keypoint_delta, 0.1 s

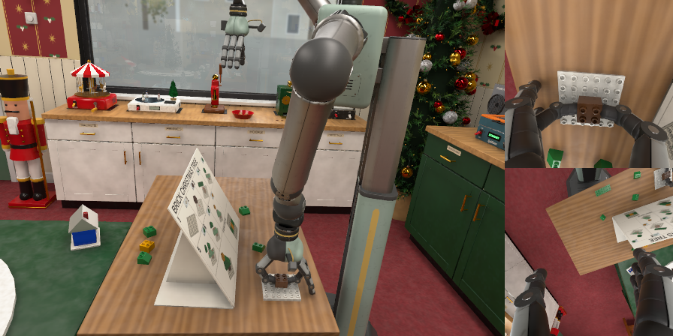R -50 95 1253, 0 100 0, -24 0 -97, 126, tips 0 -75 145, 23 74 147, 0 74 147, -23 74 147. L 110 603 734, 1 100 0, -100 1 -4, 25, tips 0 23 128, 23 -78 145, 0 -20 130, -23 -78 145. Base. Camera 621, 2 36 93, 100 -6 0

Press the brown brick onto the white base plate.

R500500500 L500504500515500500485500499t500485492i500500500m500525485r500500500 B500500500
